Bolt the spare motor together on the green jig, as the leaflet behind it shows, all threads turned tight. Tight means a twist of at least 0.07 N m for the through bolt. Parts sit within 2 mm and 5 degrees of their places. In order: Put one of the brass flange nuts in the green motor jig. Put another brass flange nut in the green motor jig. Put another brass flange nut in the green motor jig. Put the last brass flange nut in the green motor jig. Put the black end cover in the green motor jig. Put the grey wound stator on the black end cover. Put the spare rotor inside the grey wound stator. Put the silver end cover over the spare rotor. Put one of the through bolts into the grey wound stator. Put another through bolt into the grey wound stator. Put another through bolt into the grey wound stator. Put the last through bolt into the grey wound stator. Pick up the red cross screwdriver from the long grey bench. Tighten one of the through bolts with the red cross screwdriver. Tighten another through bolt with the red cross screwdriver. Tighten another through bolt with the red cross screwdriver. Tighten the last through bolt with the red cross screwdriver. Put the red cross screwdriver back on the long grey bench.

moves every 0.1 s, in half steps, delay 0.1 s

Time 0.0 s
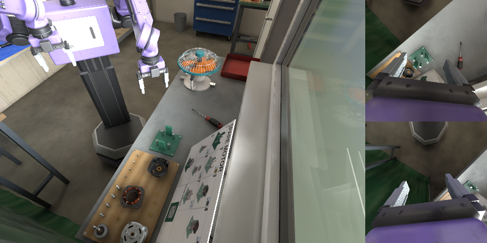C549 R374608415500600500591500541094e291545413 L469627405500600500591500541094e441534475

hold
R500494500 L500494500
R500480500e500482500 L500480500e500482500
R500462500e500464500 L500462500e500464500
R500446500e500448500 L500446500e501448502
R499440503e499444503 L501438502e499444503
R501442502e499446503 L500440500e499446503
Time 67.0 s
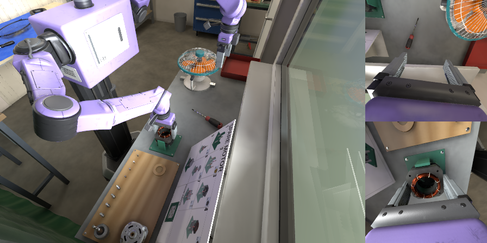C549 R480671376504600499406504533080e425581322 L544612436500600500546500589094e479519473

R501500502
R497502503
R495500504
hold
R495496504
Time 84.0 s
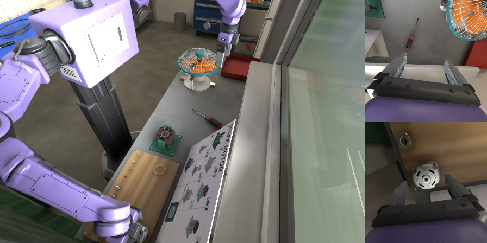C549 R458675277500600501534500594094e390582310 L544612436500600500546500589094e479519473

hold
hold
hold
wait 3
R498514501
R498530501
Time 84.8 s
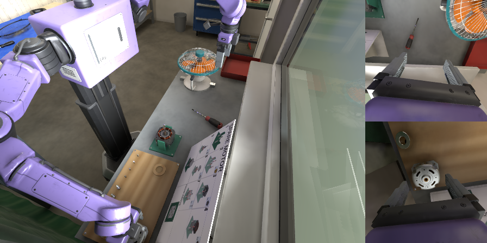C549 R458675277500600500534500594094e391582310 L544612436500600500546500589094e479519473

R498544501
R500548500
R500542500
R500532500
R500518500
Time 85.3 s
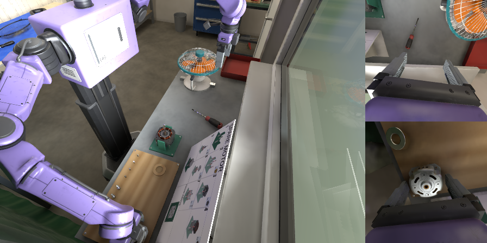C549 R458684277500600500534500594094e394585311 L544612436500600500546500589094e479519473

hold
hold
hold
R500498500500500500460
R500498500500500500460
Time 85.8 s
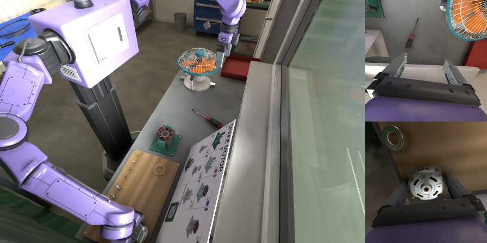C549 R458686277500600500534500594093e395586311 L544612436500600500546500589094e479519473

R500500500500500500460
R501500502500500500490
R501500502500500500490
R501500502500500500490
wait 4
R501476502
R502452510500498500500
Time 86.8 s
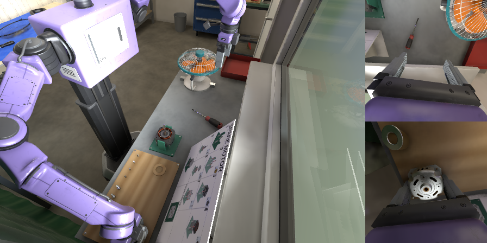C549 R458686277500600500534500594076e395586311 L544612436500600500546500589094e479519473

R509438541500490500500e462476495
R516442575500478500500e466474496
R522452597500466500500e473478497
R524458602500458500500e484478497
R523464600500454500500e491490499
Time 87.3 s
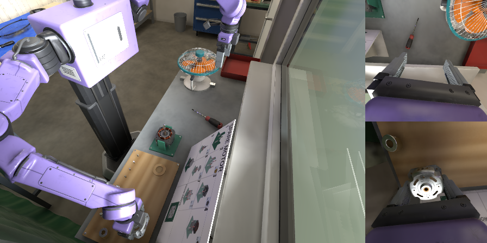C549 R460676285500600500526500597076e389581310 L544612436500600500546500589094e479518473

R523466600501452502500
R522466598501452502500
R523466600502452499500
R523464600502452499500
R523464600502452499500
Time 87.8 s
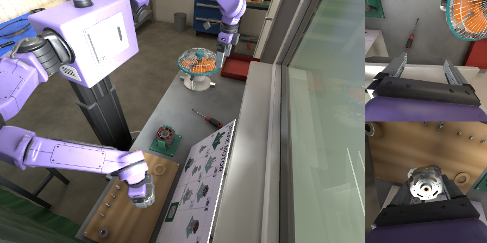C549 R464668307500600499491501600076e388578310 L544612436500600500546500589094e479518473

R523464600501452502500e529492502
R523466600500452500500
R523466600500452500500
R522466598500454500500
R522466598500454500500
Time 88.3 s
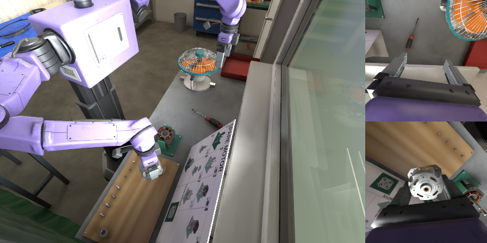C549 R470660331500600500453501588076e394576310 L544612436500600500546500589094e479519473

R522464598500452500500e551488511
R523466600501452502500e556490513
R523464600503452501500
R522466598502454499500
R522466598502454499500
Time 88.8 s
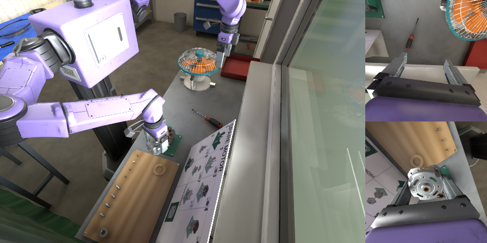C549 R475652353500600499425500566076e405572313 L544612436500600500546500589094e479519473

R522468598500452500500e569488530
R523476594500454500500e567494530
R517508573500466500500e552510523
R510540543502480499500e539526519
R503556518
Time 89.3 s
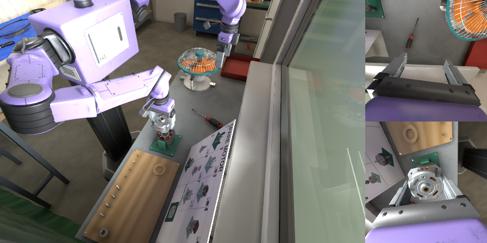C549 R479647374500600499407500537076e420570319 L544612436500600500546500589094e479518473

R500552506
R500532500
R500514500
hold
hold
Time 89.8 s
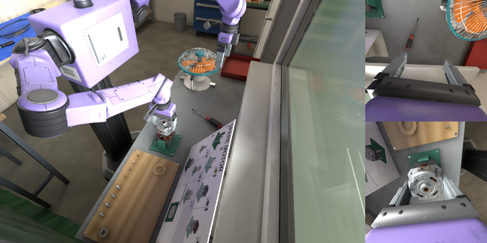C549 R480656376500600500406500534076e423575320 L544612436500600500546500589094e479518473

hold
hold
hold
R500500500
hold
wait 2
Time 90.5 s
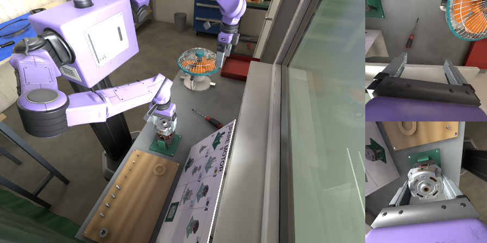C549 R480656376500600500406500534076e422575320 L544612436500600500546500589094e479519473

R498506501498498501500
R498510501
R500516500
R500518500
R500524500
R500528500
